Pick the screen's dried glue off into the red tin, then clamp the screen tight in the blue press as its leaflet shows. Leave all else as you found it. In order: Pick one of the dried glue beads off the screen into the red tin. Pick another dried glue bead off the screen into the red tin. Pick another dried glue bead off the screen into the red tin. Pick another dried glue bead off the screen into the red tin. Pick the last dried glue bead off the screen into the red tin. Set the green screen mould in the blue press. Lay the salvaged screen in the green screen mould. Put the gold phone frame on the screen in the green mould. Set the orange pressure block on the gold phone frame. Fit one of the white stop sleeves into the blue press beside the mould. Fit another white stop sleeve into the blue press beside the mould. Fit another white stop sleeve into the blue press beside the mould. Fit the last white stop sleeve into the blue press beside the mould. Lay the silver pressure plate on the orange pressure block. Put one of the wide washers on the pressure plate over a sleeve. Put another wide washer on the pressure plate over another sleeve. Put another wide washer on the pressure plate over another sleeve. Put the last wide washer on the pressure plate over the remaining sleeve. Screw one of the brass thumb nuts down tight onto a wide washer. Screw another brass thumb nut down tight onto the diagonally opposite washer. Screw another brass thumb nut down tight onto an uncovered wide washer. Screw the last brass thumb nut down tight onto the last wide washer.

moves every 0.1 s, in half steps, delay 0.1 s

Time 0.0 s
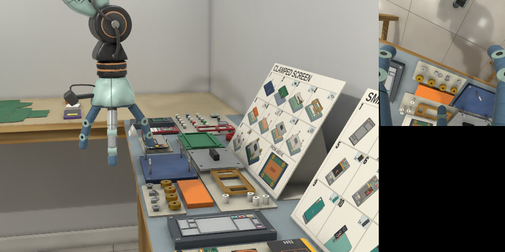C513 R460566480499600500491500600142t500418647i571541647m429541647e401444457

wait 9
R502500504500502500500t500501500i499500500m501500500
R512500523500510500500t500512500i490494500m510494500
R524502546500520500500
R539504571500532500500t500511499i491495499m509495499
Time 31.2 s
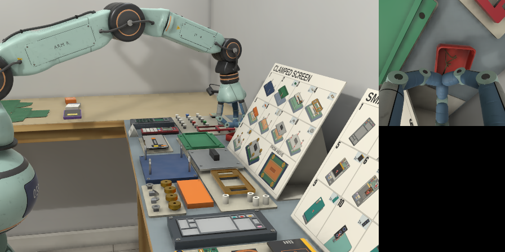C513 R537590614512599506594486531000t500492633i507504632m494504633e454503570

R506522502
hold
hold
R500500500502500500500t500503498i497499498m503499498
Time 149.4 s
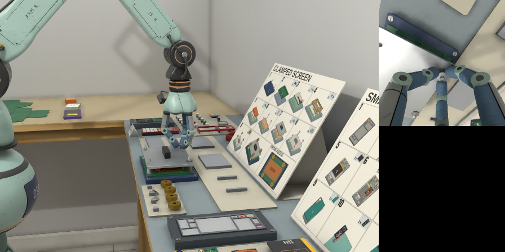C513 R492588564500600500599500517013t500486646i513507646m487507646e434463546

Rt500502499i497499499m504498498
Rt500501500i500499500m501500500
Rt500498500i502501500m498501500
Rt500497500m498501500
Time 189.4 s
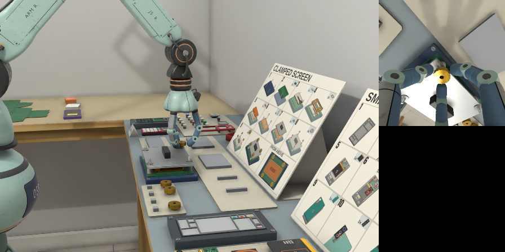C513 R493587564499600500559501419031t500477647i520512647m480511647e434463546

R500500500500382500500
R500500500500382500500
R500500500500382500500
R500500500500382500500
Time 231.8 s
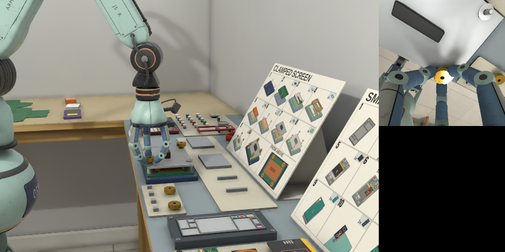C513 R473587529499600500510500400020t500482646i517509646m485508646e423453531

R502498500500620498500
R502498500500620498500i484490490m517494491
R502498498500618500500
R500498498500610500500
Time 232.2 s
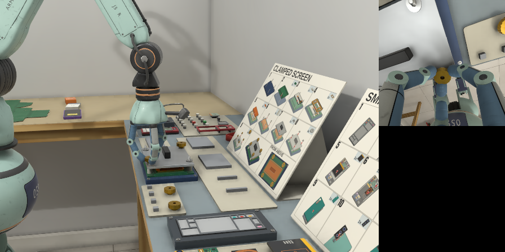C513 R473587529500600500429500429020t500482646i517509646m485508646e423453531

R500498498500570500500
R500498498500526500500
hold
hold
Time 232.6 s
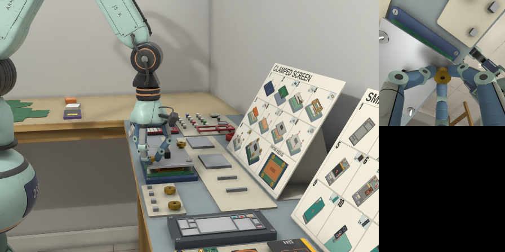C513 R473587530499600500403499475020t500482646i517509646m485509646e423453531

R500498498498496500500t500509496i487493493m513495494
R500498498498484500500t500503499i496497498m504498498
R500498498500444500500t500499500i501500500m499501500
R500498498500404500500t500497500i503501500m498502500
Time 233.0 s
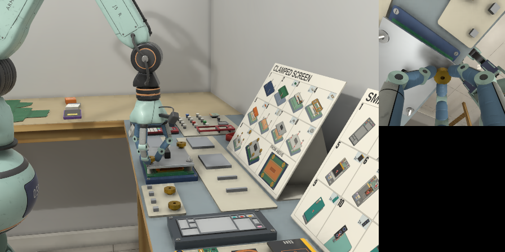C513 R473587529500600499404499471021t500482646i517510646m484508647e423453531

R500500498500386500500t500496500i504501500m498502500
R498500500500382502500i503501500
R498500500500382502500t500499500i501500500m500501499
R500500500502382502500t500499500m499501500
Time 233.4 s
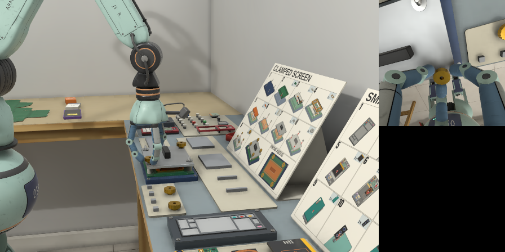C513 R473587529500600499453499412028t500478646i520511646m481510647e423453531

R500500500502382500500i500501500m498501500
R500500500500384500500
R500500500500384500500m499501500
R500500500500382502500
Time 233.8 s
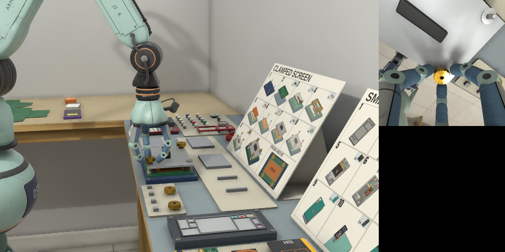C513 R473587529499600500538500407030t500477646i520512646m480511647e423453531

R500500500500382502500
R500500500500382500500
R500500500500382500500
R500500500500382502500
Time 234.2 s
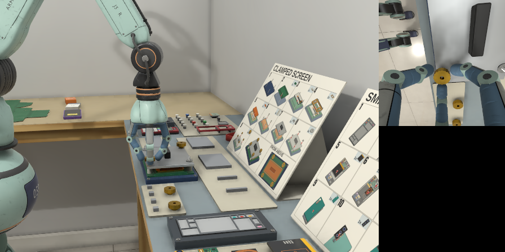C513 R473587529499600499595501470030t500477646i520512646m480512647e423453531

R500500500500382502500
R500500500502382500500
R500500500502380500500
R500500500500382500500
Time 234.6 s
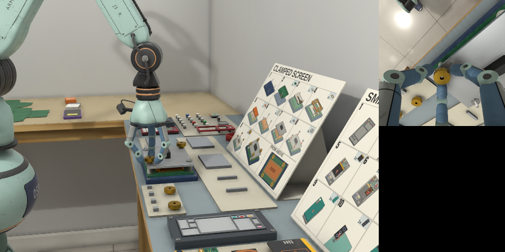C513 R473587529499600500584501554030t500477646i520512646m480512647e423453531

R500500500500382500500
R500500500500382502500
R500500500500384502500
R500500500500382500500
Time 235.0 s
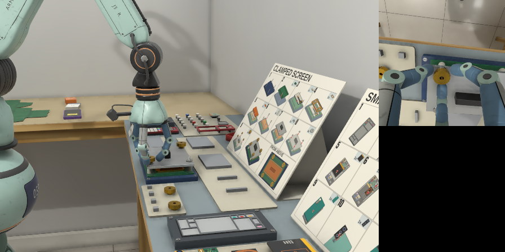C513 R473587529499600500512500599030t500477646i520512646m480512647e423453531

R500500500500382500500
R500500500500382500500t500505500i496497500m504497500
R500500500500382500500
R500500500500390500500t500505500m504497500
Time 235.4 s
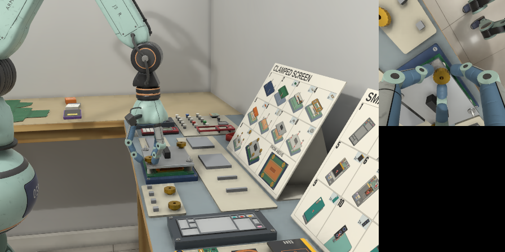C513 R473587529499600500432500573029t500478646i520512646m480511647e423453531

R500500500500430500500t500499500i496498500m505498500
Ri495497500m501501500
Rt500506498i494496497m507498497
R500500500500500500500t500511495i488493493m513494493
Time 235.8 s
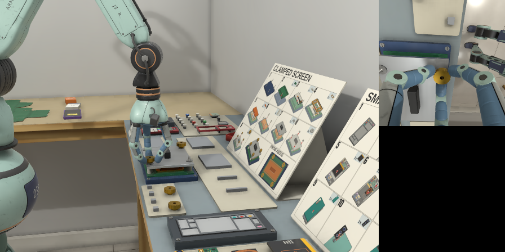C513 R473587529499600500404500528023t500479647i516510647m483508647e423453531

R500500500500508500500t500511496
R500500500500550500500
R500500500500594500500
R500500500500614500500t500510496i488493494m513494494
